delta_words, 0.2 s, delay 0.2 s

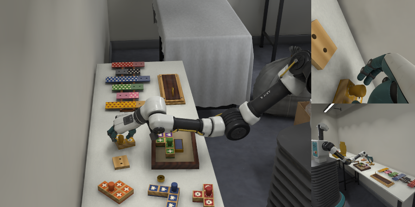R -142 986 1373, -19 87 46, -97 -9 -25, 36, tips 15 21 124, 24 72 125, 6 72 125, -10 41 66, -22 39 60. Base. Camera 1034, 0 52 86, 100 1 0

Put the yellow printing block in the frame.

R right 0 close 9t500504500i500496500m500495500l500500499 B500500500
